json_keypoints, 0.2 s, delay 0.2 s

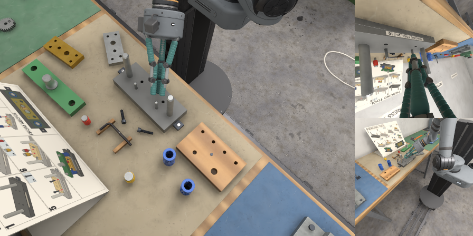R 152 -422 954, 48 -59 -65, 47 80 -38, 12. Base. Camera 405 -645 1564, -24 31 -92, 71 70 5
{"arm": {"points": [94.0, -351.0, 1032.0, 144.2, -434.2, 959.9, 159.1, -408.8, 947.9]}, "base": [0.0, 0.0, 0.000]}

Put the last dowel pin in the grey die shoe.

{"arm": {"points": [115.2, -377.4, 1060.9, 151.1, -440.3, 964.1, 162.9, -415.4, 956.6]}}
